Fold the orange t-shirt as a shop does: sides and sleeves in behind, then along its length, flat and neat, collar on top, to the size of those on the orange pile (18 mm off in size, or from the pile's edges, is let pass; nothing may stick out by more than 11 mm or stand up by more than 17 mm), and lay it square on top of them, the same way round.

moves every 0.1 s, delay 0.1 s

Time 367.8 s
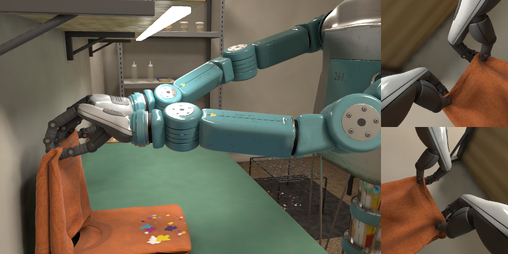C514 R440546410421560492452430447000t519540624i524557627m503552625e540511474 L445546378423562486563577492002t514461623i518444626m503445625e568533369

R513508504 L514508501e513514495
R512508504500500501500 L513508501
R512508503 L513508500
R511508503 L512508500500500500500
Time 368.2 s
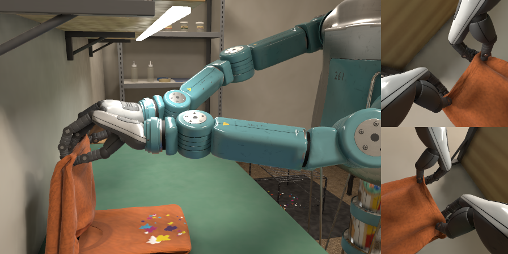C514 R445550412420560492453430447000t519540624i524557627m503552625e539512481 L450549379422561485562578493002t514461623i518444626m503445625e573538367

R510507504 L511508501500500501500
R510507503 L511508500
R510507503 L511508500
R509507502500500501500 L510508500
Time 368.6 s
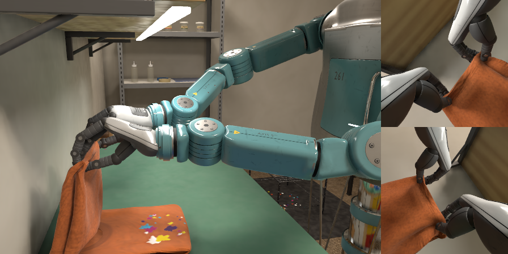C514 R450553412420560492453430447000t519540624i524557627m503552625e539514485 L455553380421560485561579493002t514461623i518444626m503445625e578543367

R509507503 L509507500
R508507503 L509507500
R508506503 L509506500
R508505502 L508506500500500501500
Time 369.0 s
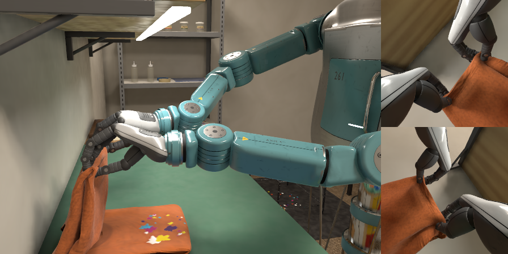C514 R454556413420559491454429447000t519540624i524557627m503552625e539517487 L459555380421560485561579493002t514461623i518444626m503445625e581546366

R507505502 L507506500
R506505503 L507506500
R505505503500500501500 L506504500
R505504502 L506504499
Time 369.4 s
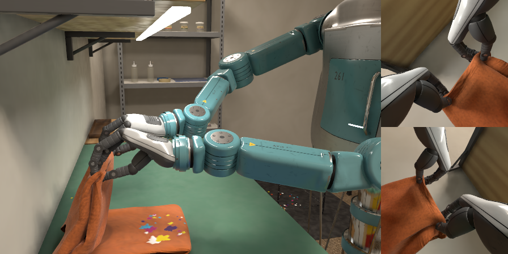C514 R457558413420559491454429447000t519540624i524557627m503552625e540518489 L462558381421559485561579492002t514461623i518444626m503445625e585549367

R504504501 L505504499
R502502501
hold
hold
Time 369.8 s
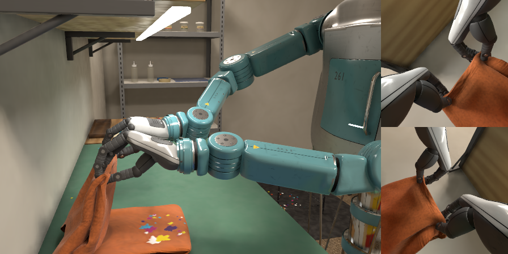C514 R458559414419558491454429447000t519540624i524557627m503552625e540519490 L463559381421559485561579492002t514461623i518444626m503445625e586550367

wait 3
R501501502 L502503500
R504503502 L504504500
R505505502 L506505500
R506506502 L507506499
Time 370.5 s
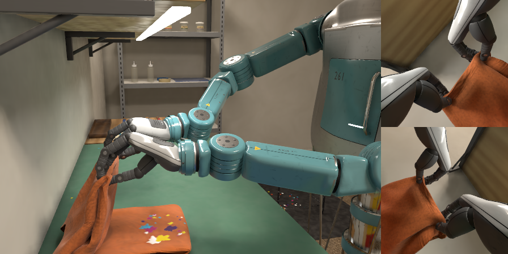C514 R459560414419558491454429447000t519540624i524557627m503552625e540520491 L465560381421559485561579492002t514461623i518444626m503445625e587551367

R506506503 L507507500e506504499
R506507503 L507507500e506504497
R507507503 L508507500e506504496
R508508503 L508508500500500501500e507504496
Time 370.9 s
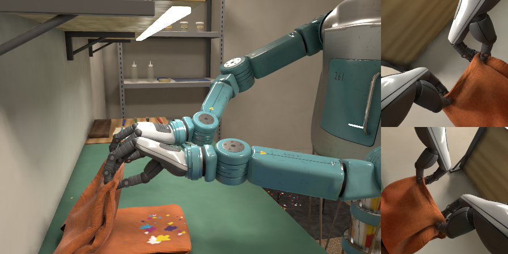C514 R462563414419558491454429447000t519540623i524557627m503552625e541521492 L468562382421559485561579492002t514461623i518444626m503445625e590552367

R508508503500501501500 L509508500e507503496
R508508503 L509509501e507503495
R509508502 L509509501500499500500e507503495
R509509503 L510510500e507503495
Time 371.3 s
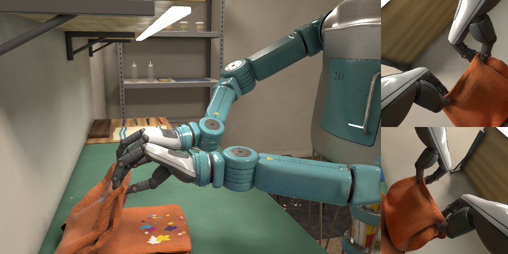C514 R466566415419558492455428447000t519540623i524557627m503552625e542524493 L471566382420558485560580492002t514461623i518444626m503445625e593554365

R509509503 L510509500e508503495
R509509503500500501500 L510509500e507503494
R509509503 L509510501500500501500e507502494
R509509503 L509510500e507502494
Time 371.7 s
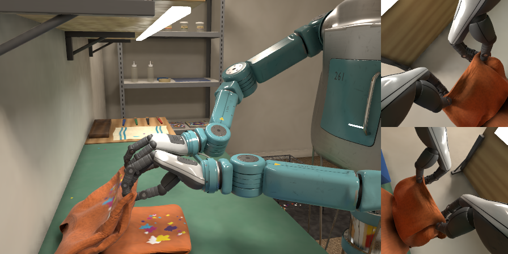C514 R470569416418557492455428447000t519540623i524557627m503552625e543526494 L475569383420558485560580492002t514461623i518444626m503445625e596555363

R509509503 L510510501
R509510503 L510509501
R509509502 L509509500
R509508502500500501500 L509509500
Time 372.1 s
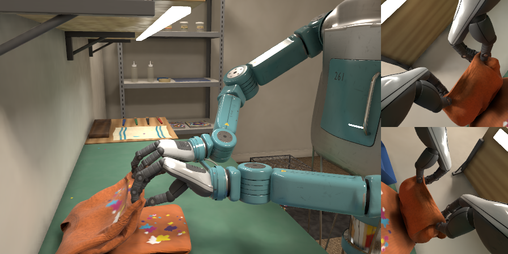C514 R474573416418557492455428447000t519540623i524557627m503552625e545528495 L479573384420557485559580492002t514461623i518444626m503445625e599556362

R508508502 L509509500
R508508503 L509508500
R508508503 L509508500500500501500
R508508502 L508508500
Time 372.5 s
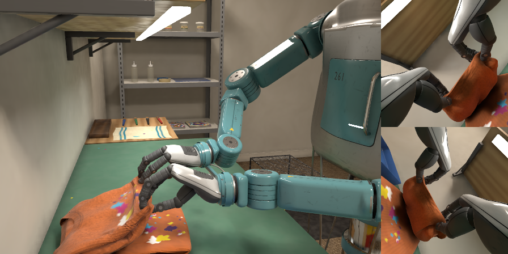C514 R477577417418556491456427447000t519540623i524557627m503552625e546531495 L483576384419557485559581492002t514461623i518444626m503445625e602557361

R507507502 L507508500
R506507502 L507508500
R506507502500500501500 L507507500
R506506502 L506506500
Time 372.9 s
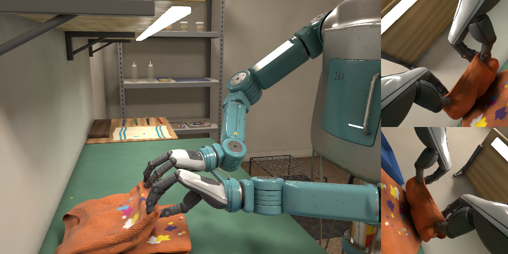C514 R480580418418556491456427447000t519540623i524557627m503552625e548533496 L486579385419557485558581492002t514461623i518444626m503445625e604558361

R505505501 L505506500
R505505501 L505506499
R504505501 L505505499
R504504501 L504504499
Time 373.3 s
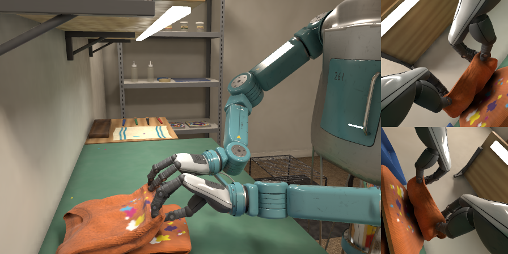C514 R483582418417555491457427447000t519540623i524557627m503552625e549534495 L488582385419557485558581492002t514461623i518444626m503445625e606559361

Re499498500
hold
hold
L500500500
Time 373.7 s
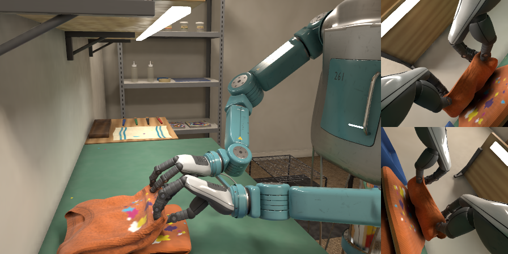C514 R483582418417556491456427447000t519540623i524557627m503552625e549534495 L489582385419557485558581492002t514461623i518444626m503445625e606559360

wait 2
R501502501 L501502499
R502504502 L503504500500500501500
R503505502 L504505500
R504505502 L504505500
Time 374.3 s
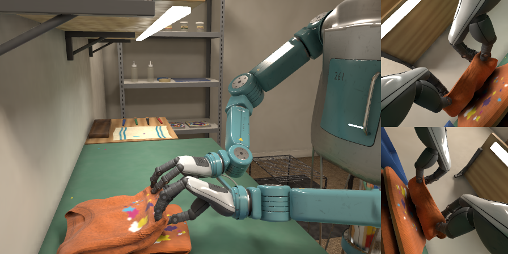C514 R484583418417555491457427447000t519540623i524557627m503552625e549535495 L490583385419556485558581492002t514461623i518444626m503445625e607559360

R504506501500500501500 L504506500
R505506501 L505506500
R505506501 L505506500499499501500
R505507502 L505506500
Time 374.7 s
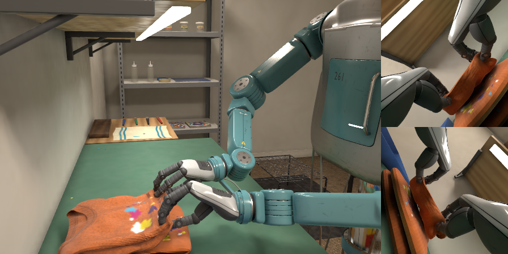C514 R486586418417555491457426447000t519540623i524557627m503552625e551536495 L491586386418556485557582492002t514461623i518444626m503445625e608559360

R505507502500500501500 L505507500
R505505502 L505506500
R506504501 L506505500
R506505501 L506504500
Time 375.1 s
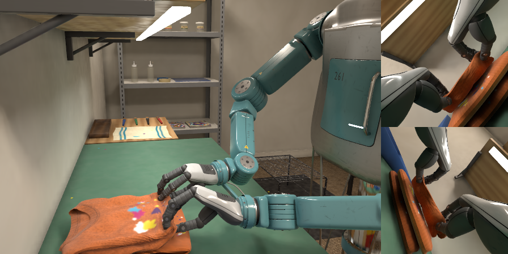C514 R488588419416554491458426447000t519540623i524557627m503552625e552538494 L494588386418555484557582492002t514461623i518444626m503445625e608559360

R505505502 L505504500
R505504502 L505504501
R505504502 L505504500500501500500
R505503501 L504503500
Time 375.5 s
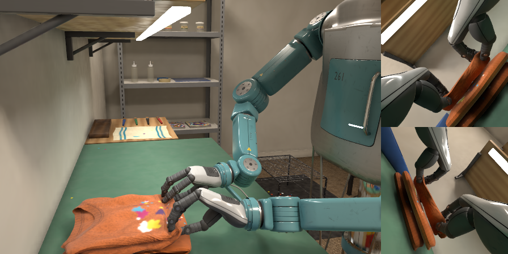C514 R490590419416554491458426448000t519540623i524557627m503552625e553539495 L496590386418555484557582492002t514461623i518444626m503445625e610560360

R505503501 L504503500
R504503501 L504503500
R504503502 L504502500
R504502501 L503502500
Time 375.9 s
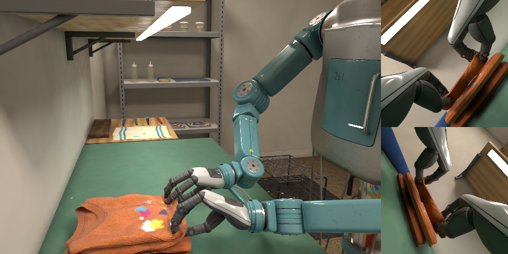C514 R492591419416554491458426448000t520540623i524557627m503552625e554540495 L497591387418555485557582491002t514461623i518444626m503445625e611560359

R503502501 L503501500
R503502501 L502501499
L501501499
hold
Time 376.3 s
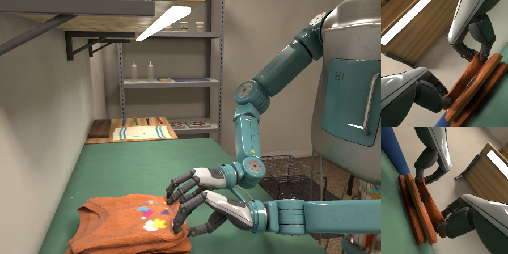C514 R493591419416554491458426448000t520540624i524558627m503552625e554541495 L498591387418555485557582491002t514461623i518444626m503445625e612560359

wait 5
R501501501 L501500499
R502501501 L502500500
R503502501 L503501500500499500500
R503502501 L503501499
hold
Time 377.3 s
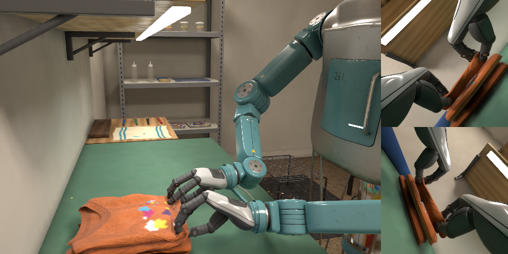C514 R494591419416554491458426448000t520540624i524558627m503552625e555541496 L499591387418555485556582491002t514461623i518444626m503445625e612560359

R502501501 L502500499
hold
hold
hold
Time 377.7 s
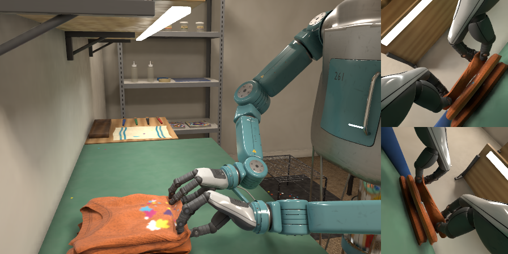C514 R494591419416554491458426448000t520540624i524558627m503551625e555541496 L500591387418555484556582491002t514461623i518444626m503445625e613560359

L500501500
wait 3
R500500500 L499499499
R499499499t498521491i496482492m501495497 L499498499t504479491i502516493m501506497
R499499499t497504498i497496497m501506499 L498497500t502496498i503502498m501497499
R499499499t496489500i498510499m501512499 L498498500t501510501i503490500m501489500
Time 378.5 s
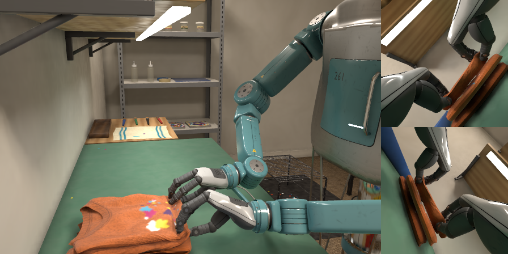C514 R494591419416554491458426448000t519540623i523558627m503552625e555541496 L500591387418555484556582491002t515462623i518444626m504444625e613560359

R499498499t496485501i498511499m501513500 L498497500t500514501i502488500m500488500
R498497498t496483501i499510499m501514501 L498497500t499515501i501488500m500489500
R498497498t498491501i499505499m500508501e496496498 L498497501t500509501i501493500m500495501
R499498498t499494501i500501500m500503501 L498498501t500504500i500498500m500499500
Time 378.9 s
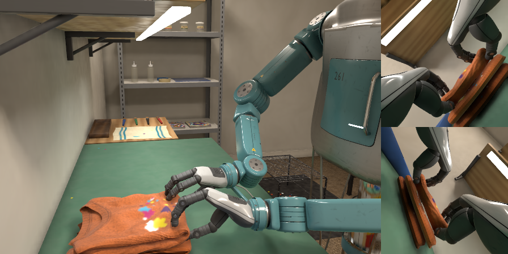C514 R494590419416554491458426447026t515527624i521569625m504567625e554540496 L499590387418555484556582492027t515473624i521432625m504431625e613560359

R499498498i500499500 L498498501i500501500
R499498498m500499500 L498498500
R499498498 L499498500t500499500
Rt501501499
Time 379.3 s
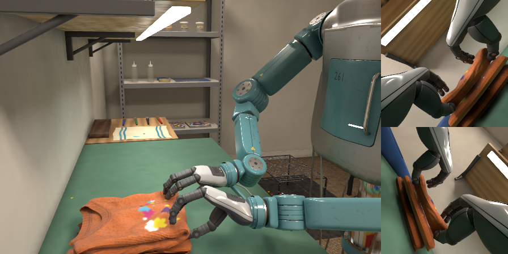C514 R493589418416554491458426447031t514523625i521569625m504568626e553539495 L498589387418555484557582492029t515476624i521431625m504431625e612560359

R501500500t501502500 L501500501
R502500501t501502500 L502500501
R504500501 L504500501
R504500501t500505499i500497500m500498500 L505500500
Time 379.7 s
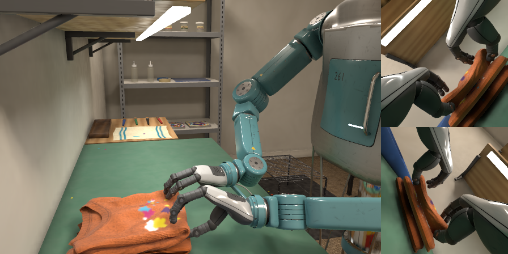C514 R494589418416554491458426447029t515524625i521569625m504568625e553539495 L499588387418555484557582492028t515475624i521432625m504431625e613560359

R505500501t501508498i500495499m500496499 L505500501
R506500501t500506498i500496499m500497499 L506500501
R507500502t500502500i500499500 L507500502
R507500502 L507500502
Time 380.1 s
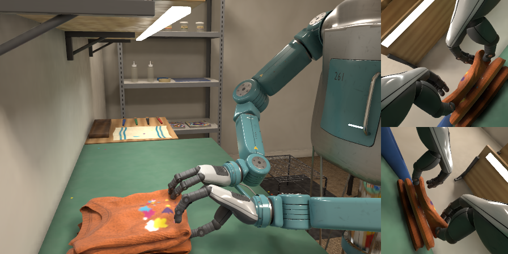C514 R496589418416554491458426447019t516531623i521564624m504565625e554540496 L501588388418555484557582492028t515475624i521432625m504431625e615561359

R508500502t500497501i500502501m500500501 L508500502
R509500502 L508499501
R509499502t500499500i501500500 L509499501
R509498502t500497500i500502500m500503500 L509499502
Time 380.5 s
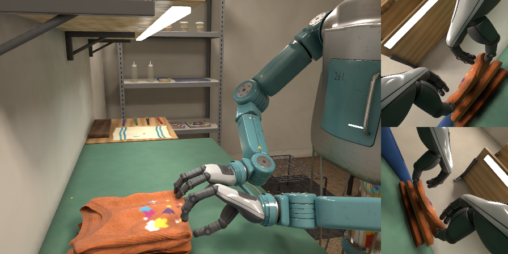C514 R500589419416554491458426447022t515528624i521566625m504565625e554541498 L504588388418555484557582492028t515475624i521432625m504431625e618561358

R509497502 L509498502
R509497502 L509497502
R508497502 L509497502
R508497501 L508497502
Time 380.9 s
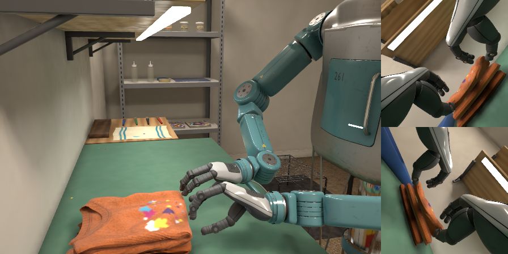C514 R504587420416554491458426447027t515526624i521568625m504568625e555541500 L509587389418555484557582492028t515475624i521432625m504431625e621562358

R508498501 L507497502
R506498501e499498501 L506497501
R503499501 L504499500
L501500500
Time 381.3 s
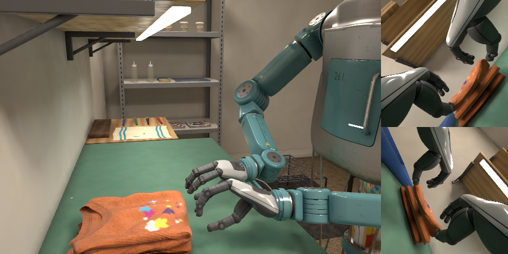C514 R506586421416554491458426447027t515526624i521568625m504568625e555541501 L511586390418555484557582492028t515475624i521432625m504431625e624562357

hold
hold
R499496501500500499500 L500496499501500499500
R499491503499500498500 L500492498501501498500
R497488504499500497500 L500489497501501498500
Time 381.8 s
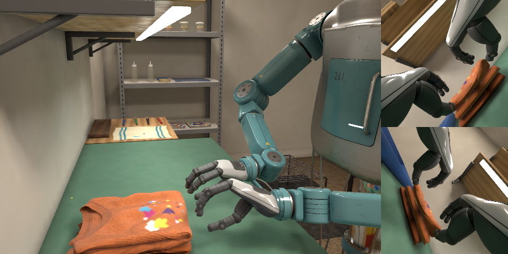C514 R506586421417554491457426447027t515526624i521568625m504568625e555541501 L511586390418555485557582492028t515475624i521432625m504431625e625562357

R496487504499500496500 L500488497501501498500
R496486505499500496500 L499486496501501497500
R496486505498500496500 L497485496501502497500
R494484506498500496500 L496484495501502497500
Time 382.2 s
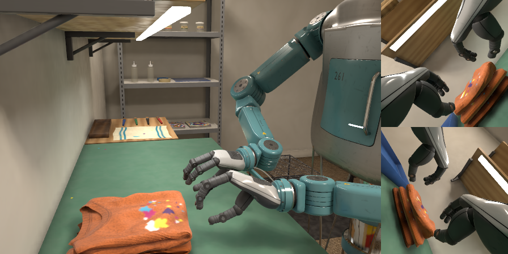C514 R505581422420559490454428449027t515526624i521568625m504568625e553537506 L511581388420559487560580492028t515475624i521432625m504431625e627561356

R494484506498500495500e492487511 L495484495502502496500
R493483506498500495500 L494483495502502496500
R492483507499500495500 L493482494502502496500
R492482507498500495500 L492483494502502496500
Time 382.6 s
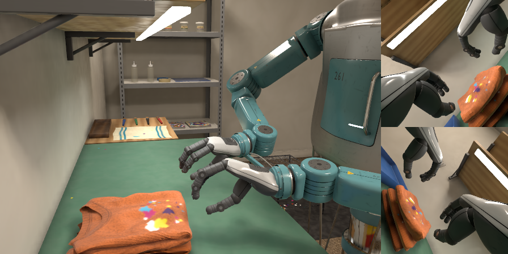C514 R503574425424564488449430451027t515526624i521568625m504568625e550532511 L509574386423563491564576492028t515475624i521432625m504431625e625560352

R491483508498500494500 L491483494502502496500
R490483508498500495500 L490484495501501495500
R489484507498500495500 L489484494501501495500
R486484506497501495500e494485508 L487484494502501496500
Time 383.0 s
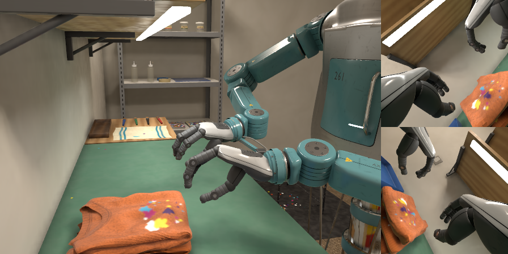C514 R499567428429569487443433453027t515526624i521568625m504568625e548527517 L506567384427568494569572492028t515475624i521432625m504431625e618556344

R484484506497501496500 L485484493502500497500
R482484504497501496500 L482484492502499497500
R479484503497501496500 L480484492502500497500
R476485502497501496500 L478485492502500497500
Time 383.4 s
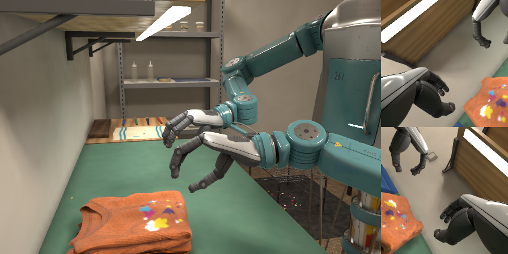C514 R493560431434573484438435456027t515526624i521568625m504568625e546521520 L499560381431572496572569494028t515475624i521432625m504431625e610552340

R474486501497501496500 L477486491501500497500
R473486501498501496500e492485497 L475486491501500497500
R472486500498501496500e492485495 L474487491502499497500
R471487498497501496500e493487493 L473488492502499497500
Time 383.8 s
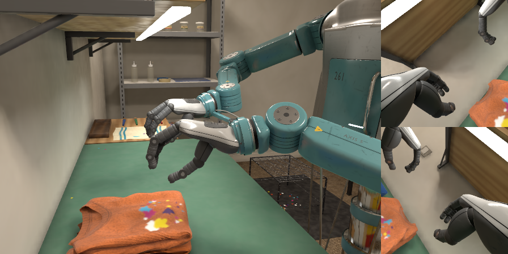C514 R482554431438576482434437460027t515526624i521568625m504568625e543516520 L489554378434575497575565495028t515475624i521432625m504431625e599546337

R470489498497501496500e493489492 L473488492501500497500
R470489498497501497500e493490491 L473489492501500497500
R471490498498501497500e493490489 L473490492502500497500
R471490498498501497500e494490488 L473490492502500498500
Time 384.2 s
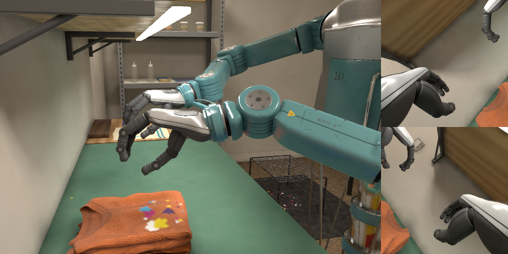C514 R470549431442579480429439463027t515526624i521568625m504568625e540511517 L478549374438579498579562497028t515475624i521432625m504431625e589540338

R473492497498501497500e494491486 L475491493501500498500
R475493497498501497500 L476493493501500498500
R476494498498500498500 L478494493501500498500
R479495498498500498500 L480494495
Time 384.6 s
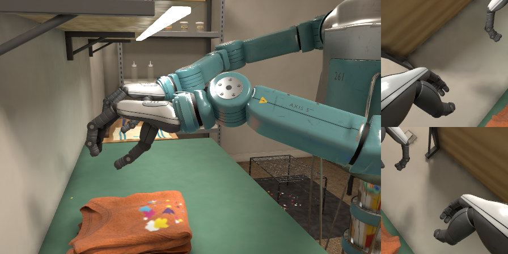C514 R458545430446581479426442466027t515526624i521568625m504568625e538507511 L467546371441581500581559498028t515475624i521432625m504431625e580533340

R483495498 L483495496500500499500
R490497499 L490497497
R496499500
hold
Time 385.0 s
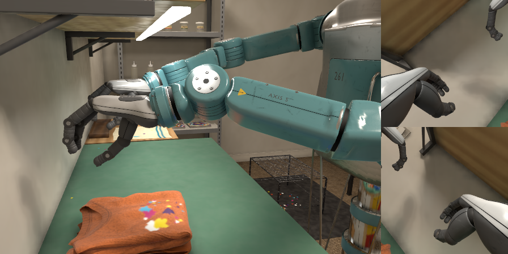C514 R451544429447582477425442467027t515526624i521568625m504568625e536505506 L460544370443582500582557499028t515475624i521432625m504431625e574528342

hold
R500501500 L500501500
R500506500e502514500 L500505500e500507502
R500513500500500499500e504533501 L500512500e500519505
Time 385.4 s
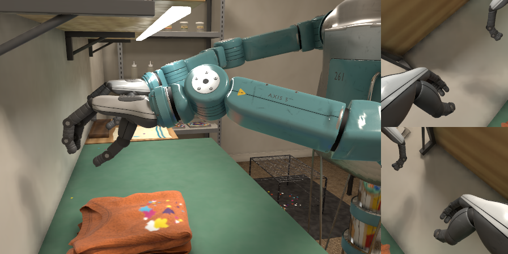C514 R450544429447582477425442467027t515526624i521568625m504568625e536505506 L460544369442582500582558499028t515475624i521432625m504431625e575529342

R500521500e505546500 L499521500500500499500e500530507
R499526500e505551498 L499526500e500534508
R499528500e506550497 L500528500e501535508
R500524500e504543497 L500524500e500532506
